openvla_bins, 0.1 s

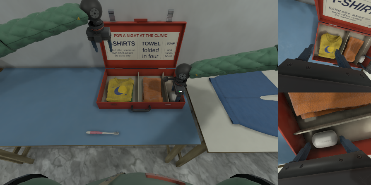R 240 18 816, 0 63 77, 0 -77 63, 97. L -202 -246 693, 0 52 85, 100 0 0, 72. Base. Head 0 50. Camera 687, 0 -64 -77

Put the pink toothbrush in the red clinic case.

128 123 121 128 128 128 225 128 128 128 128 128 128 167 128 128 128 128 128
